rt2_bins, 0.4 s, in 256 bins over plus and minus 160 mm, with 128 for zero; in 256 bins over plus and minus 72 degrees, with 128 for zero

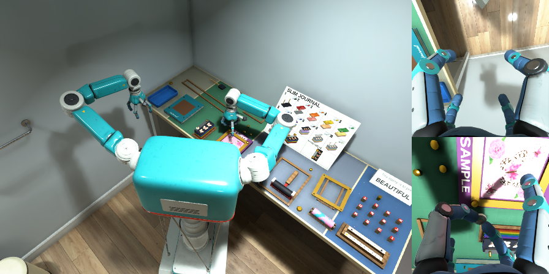R 456 -153 98, 0 -1 -100, -25 97 -1, 12, tips 0 -13 111, 76 0 122, 0 12 111, -75 0 121. L 404 344 208, -1 0 -100, -100 0 1, 93, tips 0 53 123, 53 0 124, 0 -53 123, -54 0 123. Base. Camera -537 -152 1194, 63 9 -77, 13 -99 -1

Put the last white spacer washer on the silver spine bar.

0 157 199 124 128 128 133 255 128 128 128 128 128 128 128 128 128 128 128 128 128 128 128 128 128 128 67 128 128 128 128 128 128 128 128 128 128 128 128 128 128 128
